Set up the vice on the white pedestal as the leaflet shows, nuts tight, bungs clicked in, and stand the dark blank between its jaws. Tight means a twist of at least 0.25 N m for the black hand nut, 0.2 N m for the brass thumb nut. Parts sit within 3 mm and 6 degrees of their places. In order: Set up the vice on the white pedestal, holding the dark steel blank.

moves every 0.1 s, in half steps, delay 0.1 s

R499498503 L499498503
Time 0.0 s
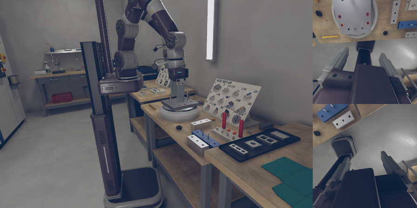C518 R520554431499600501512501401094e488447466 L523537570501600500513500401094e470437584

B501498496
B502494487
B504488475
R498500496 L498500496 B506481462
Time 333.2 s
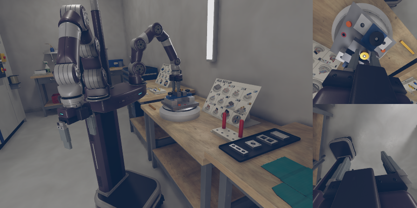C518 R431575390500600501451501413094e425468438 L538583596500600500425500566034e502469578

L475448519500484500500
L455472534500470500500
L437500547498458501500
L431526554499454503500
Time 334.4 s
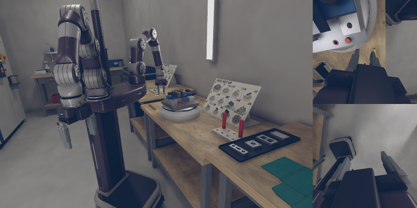C518 R430575390500600501451501413094e425468438 L507598620501600499400501497034e492477599

L452582537503468501500
L454584534502470499500
L456580531502472499500
L465566525503478501500
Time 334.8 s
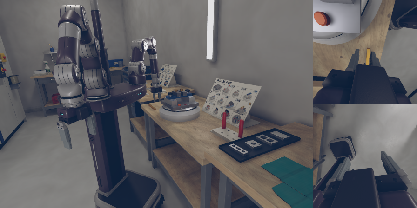C518 R431575390500600501451501413094e425468438 L497616628501600499404501473034e490491613

L475546517503484501500
L486524508
hold
hold
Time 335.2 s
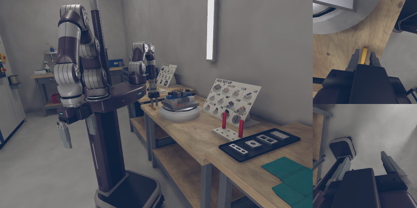C518 R430575390500600501451501413094e425468438 L491626633501600500408501462034e487501620

hold
hold
hold
L502500499
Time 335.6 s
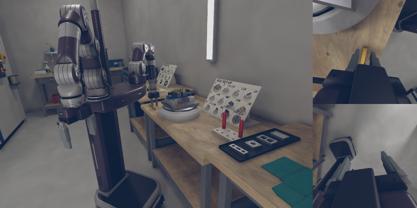C518 R430575390500600501451501413094e425468438 L491626633501600500408501462034e487501620

hold
hold
hold
L498514501
L499528503498500501500
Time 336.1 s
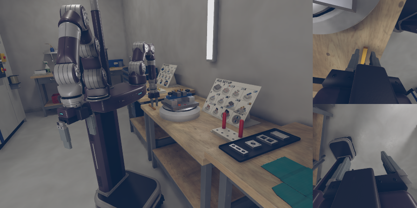C518 R430575390500600501451501413094e425468438 L491627632501600501408501462034e487501620

Re500498500 L498532501e502532504
Re500496500 L498528501e498528496
L500518500e499516498
L500508500e503508501
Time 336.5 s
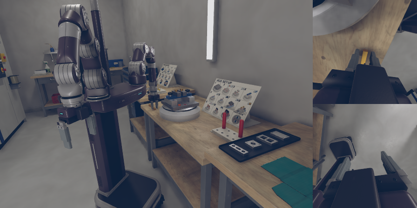C518 R430575391500600501451501413094e425468438 L491633633500600499408500462034e487507621

L500502500e502502499
Le502500499
hold
L500500500500500500466
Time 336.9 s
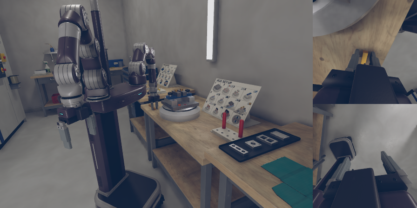C518 R430575390500600501451501413094e425468438 L491634633500600500408500462034e487509621

hold
hold
hold
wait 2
L503474497
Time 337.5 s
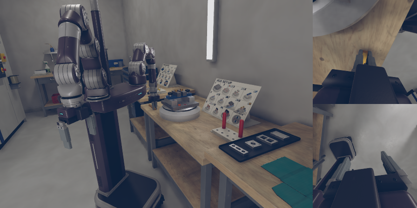C518 R430575390500600501451501413094e425468438 L491634633500600500408500462015e488509621

L508446492
L519424483
L532414472
L543408463
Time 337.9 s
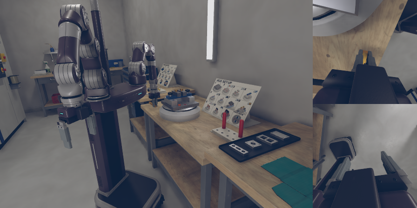C518 R430575391500600501451500413094e425468438 L493625631500600500408500461015e488500617

L549406461
L552406459
L553410456
L555412454
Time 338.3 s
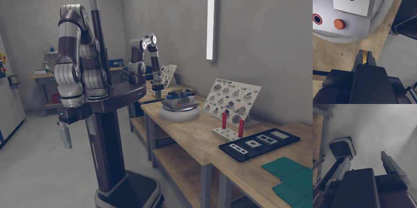C518 R431575390500600501451500413094e425468438 L503605623500600500408500461015e492483603

L556412453
L560416451
L563420448
L570434443
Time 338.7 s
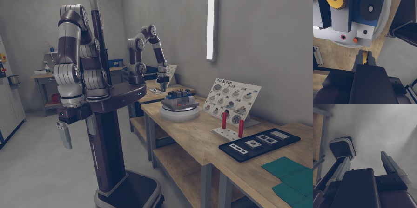C518 R431575390500600501451501413094e425468438 L515587612500600500408500461015e491470587

L576450436
L582468432
L586486430
L586502430
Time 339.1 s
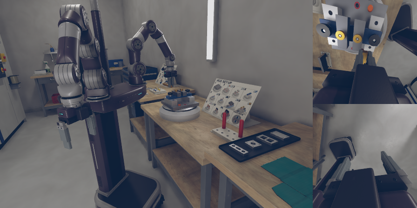C518 R430575390500600501451501413094e425468438 L531576599500600500408500462015e493466576

L582512432
L568514444
L548512459
L524506479
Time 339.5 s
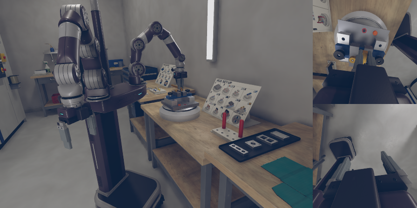C518 R431575390500600501451501413094e425468438 L547579585500600499408499462015e504469572

L507500495502500499500
hold
hold
hold
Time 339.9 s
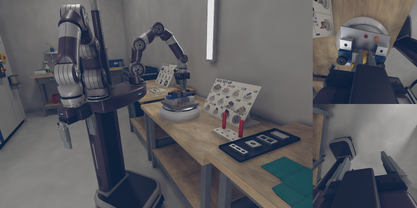C518 R431575390500600501451501413094e425468438 L551580582500600499408500462015e506471571

hold
L498496501
hold
hold
L499496503
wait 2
L496500502
L496502500502502499500
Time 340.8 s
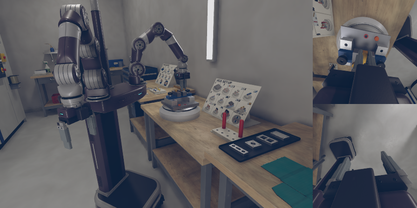C518 R431575390500600501451501413094e425468438 L551580582500600499408500462015e506471571

L496504500
L498506501500502500500
L498508501
L498508501
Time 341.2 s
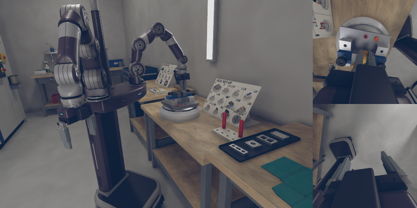C518 R431575390500600501451501413094e425468438 L550581582501600499407500463015e507471571

L498508501502500499500
L498508501
L498508501
L499508503
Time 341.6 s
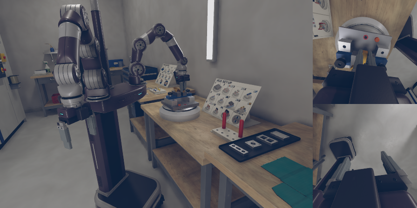C518 R431575390500600501451501413094e425468438 L550584582501600499407501463015e508472571

L499508503
L498508501
L498508501
L498508501
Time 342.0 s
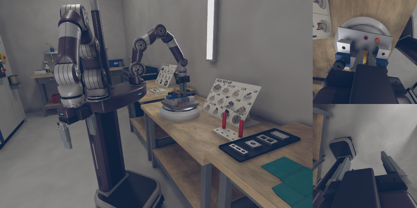C518 R431575390500600501451501413094e425468438 L550586582501600499407501463015e509474572

L498506501
L498506501
L498508501
L498510501
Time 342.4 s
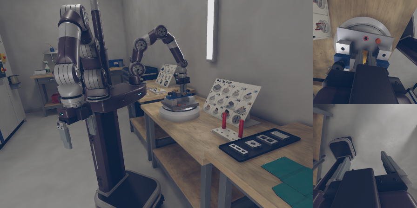C518 R431575390500600501451501413094e425468438 L551589582501600499407501463015e511475572

L498508501
L498508501
L498508501
L498508501
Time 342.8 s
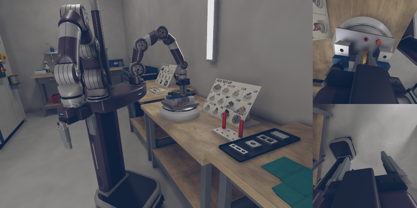C518 R431575390500600501451501413094e425468438 L551591582501600499407501463015e512477572

L498496501
hold
hold
hold
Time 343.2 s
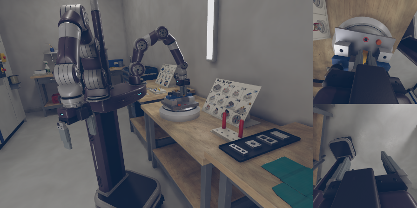C518 R431575390500600501451501413094e425468438 L551592582501600499407501463015e512477572

hold
hold
L498498501500500500511
hold
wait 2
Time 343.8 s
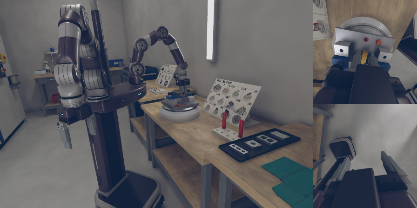C518 R431575390500600501451501413094e425468438 L551591582501600499407501463026e512477572

hold
hold
L499478503
L502456504
L519446509
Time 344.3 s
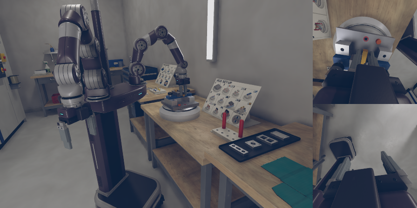C518 R431575390500600501451501413094e425468438 L551588582501600499407501463026e511476572

L543450519
L567470531
L585492539500498500500
L590508541
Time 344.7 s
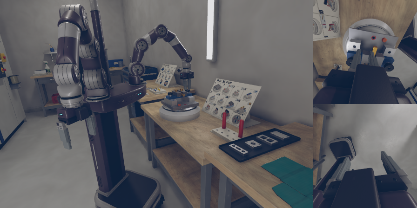C518 R430575390500600501451501413094e425468438 L561580587501600499407501463026e512474573

L585514539502498499500
L566514529502498499500
L545510520
L522504512
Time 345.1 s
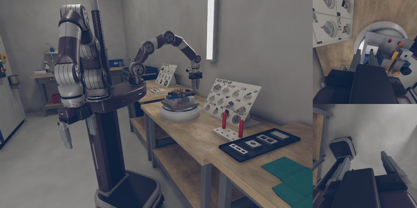C518 R431575390500600501451501413094e425468438 L578583594500600500408500462026e523484577

hold
hold
hold
hold
